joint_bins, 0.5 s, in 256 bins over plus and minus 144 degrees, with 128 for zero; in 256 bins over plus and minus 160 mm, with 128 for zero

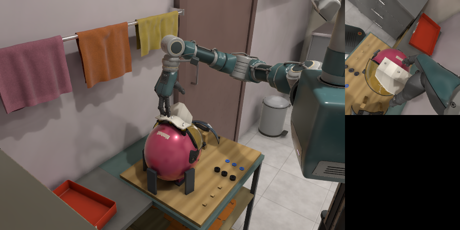R joints 61 60 -44 100 84 -104 -29, 483 -307 1142, -21 -41 -89, 41 79 -46, 96, tips 15 -12 123, 24 105 124, 6 106 125, -10 40 66, -22 40 59. Torso joints 822. Base. Camera 308 642 1639, 17 -85 -50, -98 -19 0

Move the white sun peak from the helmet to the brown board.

128 128 128 128 128 129 128 255 128 128 128 128 128 128 128 128 128 128 128 128 128 128 128 128 128 128 128
